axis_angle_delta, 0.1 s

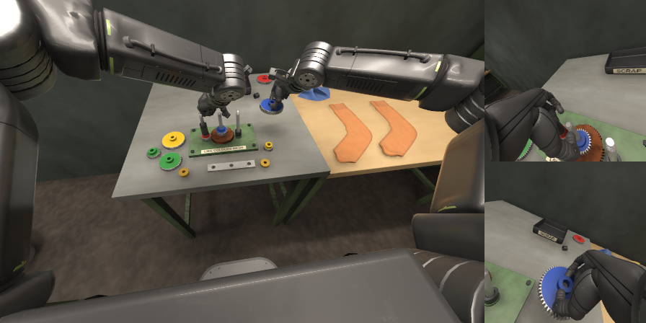R 591 -176 127, 5 29 -96, 98 -17 0, 12, tips 15 22 92, 14 55 93, 5 38 53, -8 36 47, -18 35 43. L 572 5 124, 23 -18 -96, -63 -78 -1, 23, tips 14 -15 91, 13 -64 92, 6 -37 62, -8 -34 55, -18 -33 50. Base. Camera 127 -14 454, 59 -8 -80, -14 -99 0

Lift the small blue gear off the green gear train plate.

right position: 0.1 -0.5 -6.1; rotation: -0.99 -0.03 -0.11 0.3; gripper: 0.0; thumb: 0.2 2.1 -1.2; index: 0.5 -2.1 -1.5; middle: 0.0 0.0 0.0; ring: 0.0 0.0 0.0; little: 0.0 0.0 0.0
left position: 0.0 -0.4 -5.0; rotation: 0.00 0.23 0.97 0.7; gripper: 2.3; thumb: 0.0 0.0 0.0; index: 0.0 0.0 0.0; middle: 0.0 0.0 0.0; ring: 0.0 0.0 0.0; little: 0.0 0.0 0.0
base: 0.0 0.0 0.0
